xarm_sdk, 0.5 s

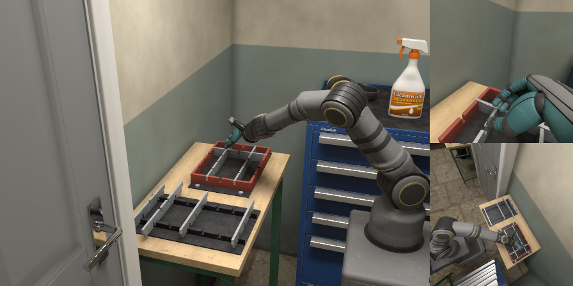R 587 -226 78, 67 0 -74, 6 -100 6, 16, tips 12 25 104, 20 54 105, 5 55 105. Base. Camera 173 1078 731, 30 -85 -43, -95 -32 -2
arm.set_servo_cartesian([586.6, -225.7, 77.6, 175.6, -42.3, 6.5])
arm.set_gripper_position(171)
arm.move_thumb(12.5, 25.4, 104.3)
arm.move_index(20.0, 53.5, 104.9)
arm.move_middle(4.9, 54.9, 105.0)
base.move(0.0, 0.0, 0.0)

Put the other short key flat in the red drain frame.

arm.set_servo_cartesian([622.7, -125.9, 79.5, 176.3, -43.5, 29.3])
arm.set_gripper_position(173)
arm.move_thumb(12.8, 25.2, 104.3)
arm.move_index(19.5, 53.7, 105.4)
arm.move_middle(5.4, 54.2, 105.1)
base.move(0.0, -0.1, 0.0)
